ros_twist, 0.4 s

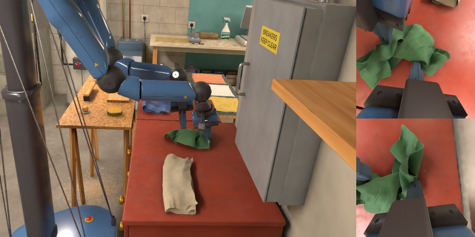R 643 -144 952, 25 25 -94, 97 -7 24, 2. L 548 -77 954, 13 -46 -88, -99 -5 -12, 0. Base. Camera 418 -1292 1530, 8 91 -40, 100 -6 6

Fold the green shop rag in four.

right_twist: {linear: {x: 0.000, y: 0.000, z: 0.000}, angular: {x: 0.00, y: 0.00, z: 0.00}}
right_gripper: {position: 0.000}
left_twist: {linear: {x: 0.002, y: -0.053, z: -0.024}, angular: {x: 0.00, y: 0.00, z: 0.00}}
left_gripper: {position: 0.000}
cmd_vel: {linear: {x: 0.000, y: 0.000}, angular: {z: 0.000}}
